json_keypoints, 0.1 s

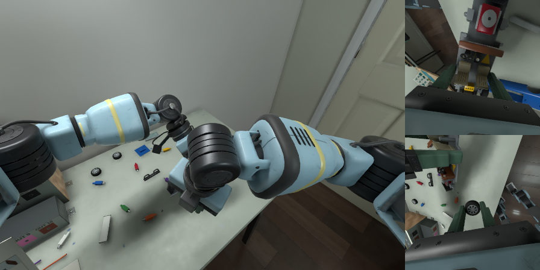R 377 26 176, 16 19 -97, -48 -84 -24, 33. L 513 -9 132, -34 -53 -77, 89 7 -44, 75. Base. Head 0 42. Camera 170 0 574, 74 0 -67, 0 -100 0
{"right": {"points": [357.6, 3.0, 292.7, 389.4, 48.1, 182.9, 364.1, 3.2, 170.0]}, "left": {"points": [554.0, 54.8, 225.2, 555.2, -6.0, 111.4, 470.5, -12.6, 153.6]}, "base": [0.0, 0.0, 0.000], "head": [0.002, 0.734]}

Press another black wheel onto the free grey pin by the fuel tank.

{"right": {"points": [381.5, -64.8, 287.9, 420.3, -15.5, 185.1, 410.4, -30.8, 176.0]}, "left": {"points": [554.7, 52.6, 214.2, 539.5, 0.5, 99.0, 475.4, -23.2, 149.4]}, "base": [0.1, 0.0, 0.000]}
